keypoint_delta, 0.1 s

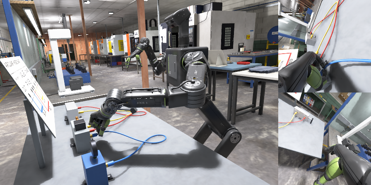R -51 166 1533, 0 100 0, -99 0 -15, 96, tips 15 -12 123, 21 106 124, 4 106 125, -13 107 122, -28 104 102. L -211 377 736, -38 91 -17, 40 0 -92, 0, tips 18 -37 105, 19 -55 107, 7 -43 69, -10 -41 61, -21 -40 54. Base. Camera 420, -2 25 97, 100 7 0

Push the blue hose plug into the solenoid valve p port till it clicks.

R500500500499500500499500500t500500500i500500500m500500500r500500500 L507484503504501489494501512t499513503i498485501m500499502r500500504l500500502 B500500500
